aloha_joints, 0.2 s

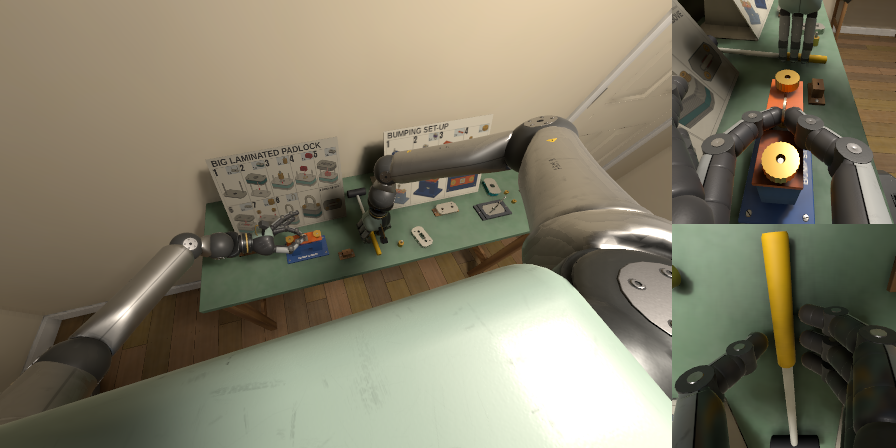R joints 77 45 -112 99 -62 -16 55, 464 -263 878, 1 -4 -100, 4 100 -4, 27, tips 0 -23 145, 23 21 146, 0 21 146, -23 22 146. L joints 28 35 -51 83 -49 23 107, 483 -3 953, 1 -95 -31, -100 0 -4, 0, tips 0 8 145, 23 -82 143, 0 -7 146, -23 -91 139. Torso joints 888. Base. Head -16 58. Camera 121 -20 1600, 50 -15 -85, -28 -96 0
[0.493, 0.610, -0.885, 1.443, -0.862, 0.407, 1.859, 0.00, 0.000, 0.008, 0.145, 0.023, -0.082, 0.143, 0.000, -0.007, 0.146, -0.023, -0.091, 0.139, 1.338, 0.778, -1.952, 1.728, -1.076, -0.283, 0.967, 0.21, 0.000, -0.023, 0.145, 0.023, 0.021, 0.146, 0.000, 0.021, 0.146, -0.023, 0.022, 0.146, 0.888, 0.000, 0.000, 0.000, -0.286, 1.021]

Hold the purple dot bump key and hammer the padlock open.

[0.493, 0.610, -0.885, 1.442, -0.863, 0.408, 1.859, 0.00, 0.000, 0.004, 0.143, 0.023, -0.082, 0.143, 0.000, 0.001, 0.143, -0.023, -0.091, 0.139, 1.328, 0.812, -1.951, 1.749, -1.028, -0.299, 0.931, 0.21, 0.000, -0.023, 0.145, 0.023, 0.022, 0.146, 0.000, 0.022, 0.146, -0.023, 0.022, 0.147, 0.888, 0.000, 0.000, 0.000, -0.284, 1.019]
